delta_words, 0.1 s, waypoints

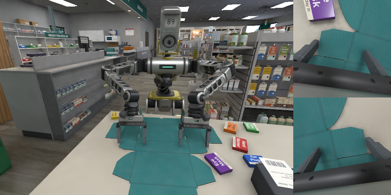R -72 427 572, 0 94 -34, -100 4 9, 109. L 213 426 549, -6 94 -34, -100 -4 7, 109. Base. Camera 446, 0 35 94, 100 0 0

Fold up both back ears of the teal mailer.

R right 18 up 37 near 1 tipright 1 close 1 L left 17 up 37 away 2 tipleft 1 close 1 B500500500
